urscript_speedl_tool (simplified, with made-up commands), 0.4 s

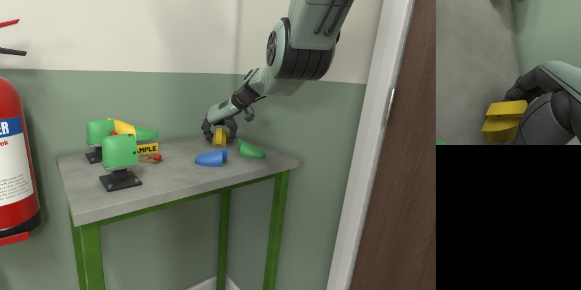R 22 254 945, 10 87 49, -98 0 21, 50, tips 20 22 149, 31 91 150, 8 91 150, -13 49 76. Base. Camera 280, 1 29 96, 100 -4 0

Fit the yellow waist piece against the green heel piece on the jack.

speedl(in_tool([-0.010, 0.000, -0.017, 0.01, 0.00, 0.01]), a=5)
rq_move(178)
set_thumb([-0.002, 0.005, -0.005])
set_index([-0.002, -0.007, -0.003])
set_middle([0.000, -0.009, -0.002])
set_ring([0.000, 0.001, -0.009])
set_base([0.000, 0.000, 0.000])
